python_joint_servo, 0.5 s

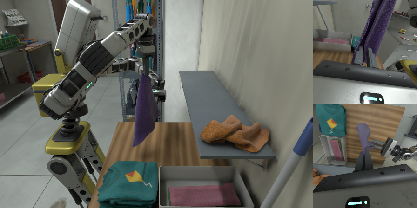R joints 134 17 -95 79 -50 106 -135, 392 -51 1277, 1 0 -100, -34 94 -1, 3. L joints 88 46 -102 101 -5 44 -98, 411 1 1082, -17 -97 -18, -98 17 0, 13. Torso joints 443. Base. Camera 462 -931 1559, -3 89 -45, 100 3 -1
right.servo_j([2.336, 0.302, -1.662, 1.371, -0.880, 1.842, -2.357])
right.gripper.move(0.003)
left.servo_j([1.537, 0.801, -1.780, 1.760, -0.090, 0.761, -1.712])
left.gripper.move(0.013)
torso.move(0.443)
base.move(0.000, 0.000, 0.000)

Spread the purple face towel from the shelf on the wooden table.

right.servo_j([2.349, 0.300, -1.681, 1.367, -0.867, 1.835, -2.368])
right.gripper.move(0.006)
left.servo_j([1.522, 0.792, -1.810, 1.744, -0.065, 0.763, -1.768])
torso.move(0.442)
